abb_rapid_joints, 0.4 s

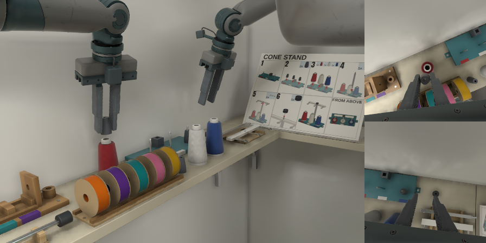R joints 91 43 -117 105 65 -53 61, 661 -239 143, 33 7 -94, 20 -98 -1, 40. L joints 72 41 -89 119 58 -83 76, 568 174 152, 26 -1 -97, -6 -100 0, 26. Torso joints 826. Base. Camera -198 538 365, 76 -60 -25, -62 -78 -4
T_ROB_R: MoveAbsJ [91.3,43.4,-116.7,104.8,64.6,-53.2,61.1], vmax, fine, tool0;
T_ROB_R: g_MoveTo 39.7;
T_ROB_L: MoveAbsJ [71.7,41.4,-89.4,118.7,57.8,-82.9,75.7], vmax, fine, tool0;
T_ROB_L: g_MoveTo 25.7;
Set_torso [825.7];
Set_base [0.0,0.0,0.0];

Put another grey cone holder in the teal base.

T_ROB_R: MoveAbsJ [92.6,46.1,-116.9,102.8,70.1,-53.3,53.7], vmax, fine, tool0;
T_ROB_L: MoveAbsJ [71.5,26.5,-89.0,106.8,57.1,-84.7,78.1], vmax, fine, tool0;
T_ROB_L: g_MoveTo 0.0;
Set_torso [824.6];
Set_base [0.0,-0.1,0.0];
